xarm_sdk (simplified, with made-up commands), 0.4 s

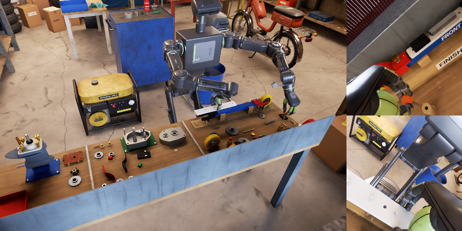R 412 -52 161, -1 0 -100, -100 0 1, 37, tips 14 19 124, 24 71 125, 6 71 125, -10 43 56, -22 42 51. L 619 335 155, 0 0 -100, -100 3 0, 8, tips 15 -34 124, 25 -58 126, 6 -57 125, -11 -43 56, -22 -42 51. Base. Camera 1438 -773 1089, -71 30 -64, 37 93 1
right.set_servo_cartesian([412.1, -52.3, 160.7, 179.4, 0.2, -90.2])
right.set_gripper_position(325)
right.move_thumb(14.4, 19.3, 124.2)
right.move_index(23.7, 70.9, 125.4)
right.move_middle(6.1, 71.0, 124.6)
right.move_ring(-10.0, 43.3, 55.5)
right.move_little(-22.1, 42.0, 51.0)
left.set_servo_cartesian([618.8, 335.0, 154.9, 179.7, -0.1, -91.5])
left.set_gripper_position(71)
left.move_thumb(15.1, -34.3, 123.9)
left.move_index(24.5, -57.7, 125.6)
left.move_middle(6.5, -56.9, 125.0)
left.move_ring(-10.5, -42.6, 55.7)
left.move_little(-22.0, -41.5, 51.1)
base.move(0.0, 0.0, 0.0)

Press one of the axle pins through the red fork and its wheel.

right.set_servo_cartesian([411.8, -53.5, 161.1, 179.4, 0.3, -90.3])
right.set_gripper_position(192)
right.move_thumb(16.7, 39.6, 119.5)
right.move_index(22.6, 60.9, 123.3)
right.move_middle(5.8, 61.1, 121.1)
right.move_ring(-10.1, 43.6, 55.3)
right.move_little(-21.8, 42.0, 51.2)
left.set_servo_cartesian([618.5, 333.8, 155.5, 179.7, 0.0, -91.5])
left.set_gripper_position(0)
left.move_thumb(18.8, -61.1, 112.1)
left.move_index(20.6, -41.8, 118.7)
left.move_middle(5.5, -45.5, 119.1)
left.move_ring(-10.8, -42.9, 55.3)
left.move_little(-21.3, -40.7, 51.8)
base.move(-12.3, 54.7, -0.1)
